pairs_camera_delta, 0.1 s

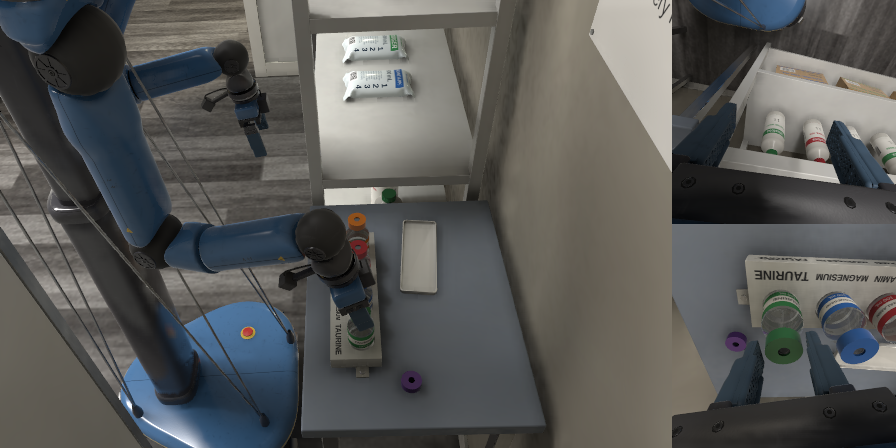R 43 152 1009, 29 61 73, -23 -70 68, 45. L -182 -209 1399, 19 66 72, -4 -73 68, 94. Base. Camera 962, -4 -68 -73

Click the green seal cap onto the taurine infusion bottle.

R: position x=+0 y=+0 z=+0 rotation rx=+0.1 ry=+0.0 rz=+0.0 grip=+3 | L: position x=+0 y=+0 z=+0 | base forward=+0 left=+0 turn_left=+0.0
